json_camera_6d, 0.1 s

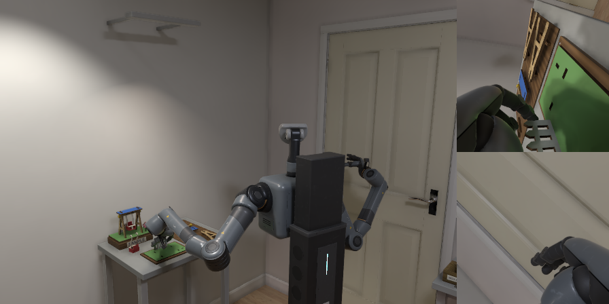R 645 50 2062, -78 -15 61, 62 -34 71, 96, tips 17 -13 122, 29 106 123, 6 107 125, -18 107 121. L -322 425 1767, -47 64 61, -64 23 -73, 43, tips 14 -6 123, 27 -86 125, 6 -45 63, -14 -43 56. Base. Camera 776, 0 -98 -18
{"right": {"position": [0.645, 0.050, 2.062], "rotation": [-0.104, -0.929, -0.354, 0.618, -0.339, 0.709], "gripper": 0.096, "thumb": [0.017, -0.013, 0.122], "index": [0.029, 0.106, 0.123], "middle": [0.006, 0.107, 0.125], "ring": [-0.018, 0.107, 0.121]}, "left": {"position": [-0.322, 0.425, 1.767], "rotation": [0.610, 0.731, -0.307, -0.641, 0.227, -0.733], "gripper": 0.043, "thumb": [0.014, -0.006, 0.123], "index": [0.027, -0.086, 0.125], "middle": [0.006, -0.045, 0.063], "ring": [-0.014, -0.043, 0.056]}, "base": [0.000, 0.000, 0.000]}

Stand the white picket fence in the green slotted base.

{"right": {"position": [0.644, 0.049, 2.062], "rotation": [-0.106, -0.929, -0.354, 0.618, -0.340, 0.709], "gripper": 0.096, "thumb": [0.017, -0.013, 0.122], "index": [0.029, 0.106, 0.124], "middle": [0.006, 0.107, 0.125], "ring": [-0.018, 0.107, 0.121]}, "left": {"position": [-0.323, 0.433, 1.767], "rotation": [0.611, 0.727, -0.314, -0.643, 0.225, -0.732], "gripper": 0.028, "thumb": [0.022, -0.040, 0.118], "index": [0.024, -0.052, 0.118], "middle": [0.006, -0.045, 0.063], "ring": [-0.013, -0.043, 0.057]}, "base": [0.000, 0.000, 0.000]}
